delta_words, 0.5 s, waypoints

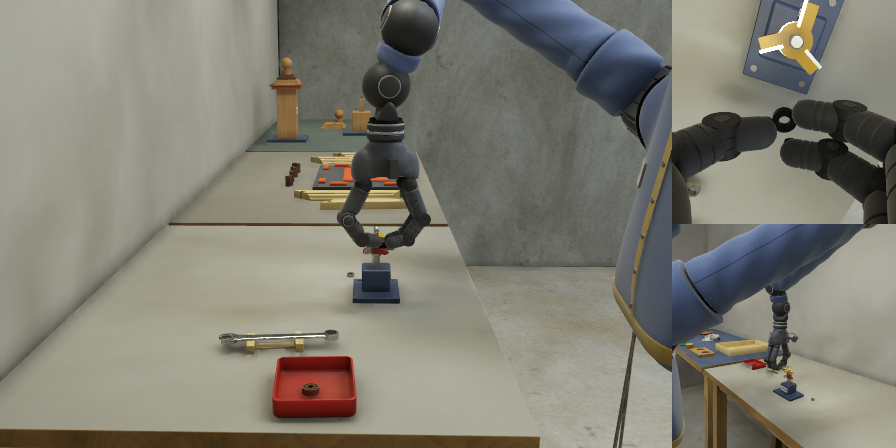R 78 339 1247, 0 100 0, 98 0 22, 6, tips 0 -17 158, 15 15 160, -15 8 158. Base. Camera 440, 0 23 97, 100 1 0

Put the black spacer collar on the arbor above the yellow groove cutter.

R left 6 up 49 away 41 cw 7 close 6t500504498i500495498m500500501 B500500500
